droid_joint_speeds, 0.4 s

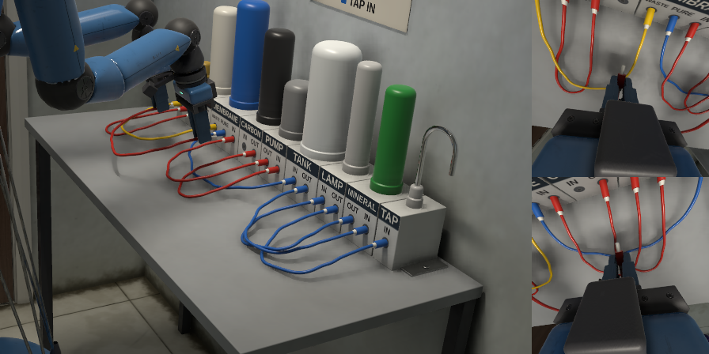R joints -26 8 95 -7 -89 28, 502 -40 106, 26 -2 -96, -5 -100 0, 12. L joints -6 3 101 -2 -89 9, 504 178 105, 25 1 -97, 5 -100 0, 12. Torso joints 737. Base. Camera -262 -1460 684, 51 77 -38, 85 -52 9

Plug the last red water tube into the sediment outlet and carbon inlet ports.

[-0.03, 0.56, -1.10, 0.00, 0.54, 0.00, 0.99, 0.16, 0.43, -0.86, 0.06, 0.45, -0.24, 1.00, 0.000, 0.000, 0.000, 0.000]
